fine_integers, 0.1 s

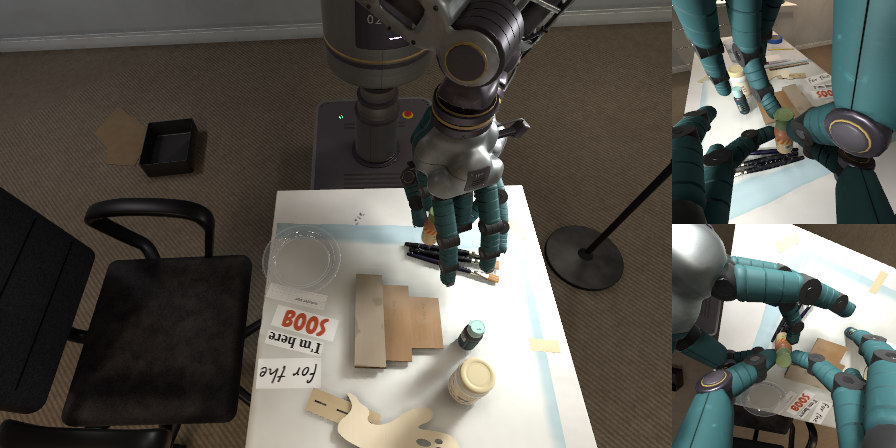R 745 74 173, 0 1 -100, 95 32 0, 20, tips 0 -26 231, 37 125 232, 0 22 233, -37 125 232. L 735 79 128, 79 -35 -50, -41 -91 0, 26, tips 0 29 231, 37 -124 232, 0 -25 233, -37 -124 232. Camera 1168 -69 808, -53 -6 -84, -2 100 -6
74490,7392,17318,-18301,-25456,-131,1994,0,-2606,23072,3685,12505,23162,0,2218,23286,-3685,12510,23165,73463,7898,12823,25032,-5335,14384,2617,0,2910,23053,3685,-12415,23243,0,-2537,23337,-3685,-12418,23241

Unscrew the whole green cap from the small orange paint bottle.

74477,7434,17904,-18348,-25454,-85,498,0,-595,22284,3685,12464,23180,0,-685,22023,-3685,12512,23160,73471,7936,12851,25020,-5331,14380,1162,0,993,22337,3685,-12502,23247,0,453,22128,-3685,-12505,23245
